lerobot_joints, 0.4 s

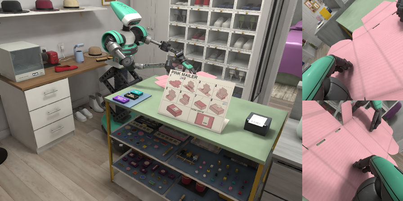R joints 67 20 -37 53 70 -82 -59, 633 -152 870, -1 -7 -100, 28 96 -7, 96, tips 15 -12 123, 21 104 125, 3 112 124, -13 107 122, -28 104 102. L joints 69 36 -68 86 42 -54 36, 647 114 873, 14 -3 -99, -95 27 -14, 96, tips 17 13 123, 21 -104 125, 4 -107 125, -13 -107 122, -28 -104 102. Torso joints 241. Base. Camera 1364 -1766 1594, -45 78 -44, 86 51 3
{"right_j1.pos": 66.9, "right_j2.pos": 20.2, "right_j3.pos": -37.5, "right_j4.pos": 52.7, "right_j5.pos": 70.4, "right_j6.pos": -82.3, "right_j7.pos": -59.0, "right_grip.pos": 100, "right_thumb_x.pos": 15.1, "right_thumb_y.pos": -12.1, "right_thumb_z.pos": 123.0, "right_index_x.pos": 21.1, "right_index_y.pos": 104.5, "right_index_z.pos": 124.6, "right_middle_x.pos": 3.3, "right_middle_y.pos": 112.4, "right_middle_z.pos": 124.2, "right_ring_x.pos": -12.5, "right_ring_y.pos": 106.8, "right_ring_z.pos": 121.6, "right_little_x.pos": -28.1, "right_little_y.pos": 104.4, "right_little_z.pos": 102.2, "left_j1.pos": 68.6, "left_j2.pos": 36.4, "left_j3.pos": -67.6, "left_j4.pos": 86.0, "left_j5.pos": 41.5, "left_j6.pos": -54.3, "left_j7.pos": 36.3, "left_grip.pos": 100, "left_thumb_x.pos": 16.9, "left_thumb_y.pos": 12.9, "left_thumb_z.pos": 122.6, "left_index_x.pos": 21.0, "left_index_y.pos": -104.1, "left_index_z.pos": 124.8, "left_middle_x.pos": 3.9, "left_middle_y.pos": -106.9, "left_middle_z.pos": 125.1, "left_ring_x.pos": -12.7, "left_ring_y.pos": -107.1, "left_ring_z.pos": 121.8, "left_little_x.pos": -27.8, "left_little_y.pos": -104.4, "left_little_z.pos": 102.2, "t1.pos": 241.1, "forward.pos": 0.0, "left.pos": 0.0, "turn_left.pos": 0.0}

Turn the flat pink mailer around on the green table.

{"right_j1.pos": 67.4, "right_j2.pos": 19.5, "right_j3.pos": -38.6, "right_j4.pos": 50.9, "right_j5.pos": 69.3, "right_j6.pos": -82.9, "right_j7.pos": -59.2, "right_grip.pos": 91, "right_thumb_x.pos": 14.9, "right_thumb_y.pos": -12.0, "right_thumb_z.pos": 123.1, "right_index_x.pos": 21.1, "right_index_y.pos": 105.6, "right_index_z.pos": 124.3, "right_middle_x.pos": 6.0, "right_middle_y.pos": 92.5, "right_middle_z.pos": 127.4, "right_ring_x.pos": -12.6, "right_ring_y.pos": 106.7, "right_ring_z.pos": 121.6, "right_little_x.pos": -28.1, "right_little_y.pos": 104.3, "right_little_z.pos": 102.2, "left_j1.pos": 69.7, "left_j2.pos": 33.9, "left_j3.pos": -67.2, "left_j4.pos": 80.3, "left_j5.pos": 43.4, "left_j6.pos": -52.6, "left_j7.pos": 32.9, "left_grip.pos": 100, "left_thumb_x.pos": 12.9, "left_thumb_y.pos": 7.8, "left_thumb_z.pos": 122.9, "left_index_x.pos": 21.0, "left_index_y.pos": -105.9, "left_index_z.pos": 124.5, "left_middle_x.pos": 4.2, "left_middle_y.pos": -105.8, "left_middle_z.pos": 124.9, "left_ring_x.pos": -12.5, "left_ring_y.pos": -107.2, "left_ring_z.pos": 121.3, "left_little_x.pos": -28.4, "left_little_y.pos": -104.7, "left_little_z.pos": 101.6, "t1.pos": 240.7, "forward.pos": 0.0, "left.pos": -0.1, "turn_left.pos": 0.0}
